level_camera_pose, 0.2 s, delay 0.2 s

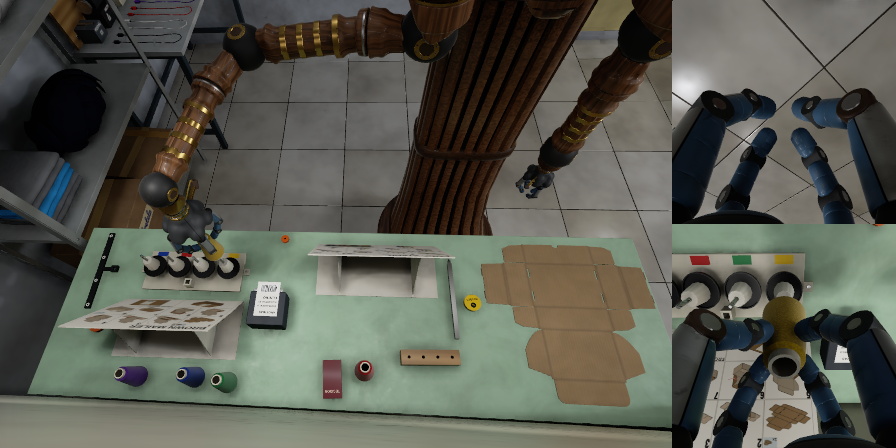R -441 950 450, 0 100 0, 67 1 -74, 35, tips 0 -27 177, 28 0 177, 1 27 177, -27 0 177. L 884 1550 976, 0 100 0, -100 0 6, 30, tips 0 24 178, 25 0 179, 0 -25 179, -25 0 179. Base. Camera 1975, -4 89 46, 100 5 0
R390738362500600500567501426035t500500500i500500500m500500500r500500500 L721887494500600500400500506030t500500500i500500500m500500500r500500500 B500500500

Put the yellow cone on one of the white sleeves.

R390751362500600500567501426020t500522487i468502481m499468481r532500480 Lt500501500
